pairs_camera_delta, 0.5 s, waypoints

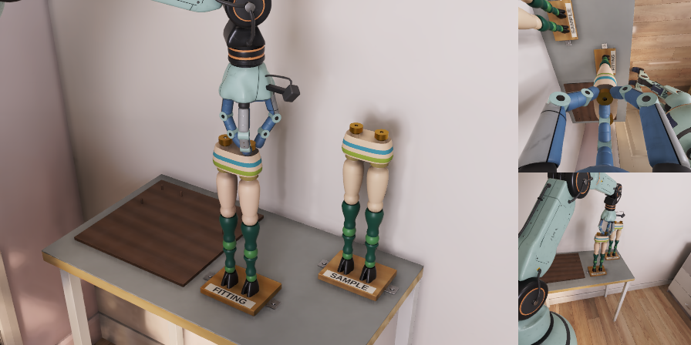R -19 -52 1183, 1 87 50, -92 20 -33, 18, tips 0 -18 146, 15 9 146, -14 8 146. Camera 1620, -1 -87 -50

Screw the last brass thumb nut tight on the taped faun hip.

grip=+10 thumb thumb_x=+0 thumb_y=-5 thumb_z=+0 index index_x=+5 index_y=+3 index_z=+0 middle middle_x=-5 middle_y=+3 middle_z=+0
